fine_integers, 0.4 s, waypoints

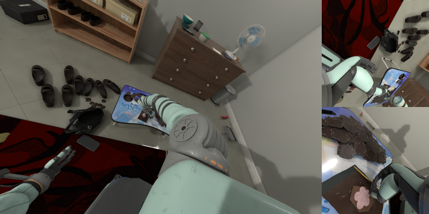R 319 -609 287, 0 1 -100, -96 -27 0, 0, tips 14 32 90, 16 43 91, 5 37 53. L 463 -100 478, 20 -98 -1, 0 -1 100, 50, tips 13 -8 105, 18 -70 105, 3 -70 106. Camera 286 -77 1066, 1 -68 -73, -76 -48 44
31927,-60926,28702,-25018,18944,93,0,1443,3214,9007,1592,4343,9124,503,3737,5322,46261,-9994,47800,15723,1607,1602,4955,1287,-824,10464,1795,-7036,10511,300,-7042,10553

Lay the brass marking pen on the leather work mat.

31824,-60878,28108,-25000,18987,67,0,1512,3738,8751,1686,3814,8754,500,3689,5386,46256,-9984,47799,15717,1606,1603,4975,1291,-808,10463,1791,-7056,10511,304,-7048,10549
